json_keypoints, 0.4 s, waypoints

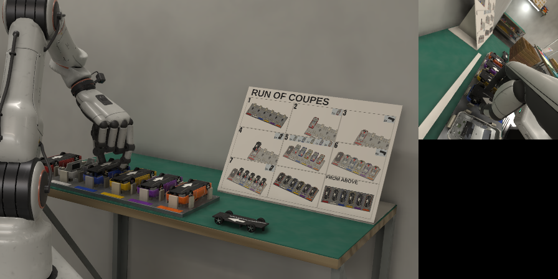R 421 369 52, 0 -1 -100, 46 -89 1, 26, tips 21 34 176, 22 98 178, 9 64 89, -14 61 80, -31 60 72. Base. Camera -260 -1224 497, 51 83 -21, 86 -51 5
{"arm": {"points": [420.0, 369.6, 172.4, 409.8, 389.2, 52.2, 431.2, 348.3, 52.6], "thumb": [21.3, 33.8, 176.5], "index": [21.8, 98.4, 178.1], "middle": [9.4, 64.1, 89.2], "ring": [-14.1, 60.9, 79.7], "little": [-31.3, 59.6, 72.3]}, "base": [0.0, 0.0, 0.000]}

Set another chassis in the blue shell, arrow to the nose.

{"arm": {"points": [419.9, 369.7, 172.3, 409.2, 390.4, 52.1, 431.8, 347.1, 52.5], "thumb": [21.3, 32.6, 176.5], "index": [21.7, 101.1, 178.4], "middle": [9.5, 63.3, 89.9], "ring": [-14.3, 61.2, 79.4], "little": [-30.8, 59.7, 72.5]}}
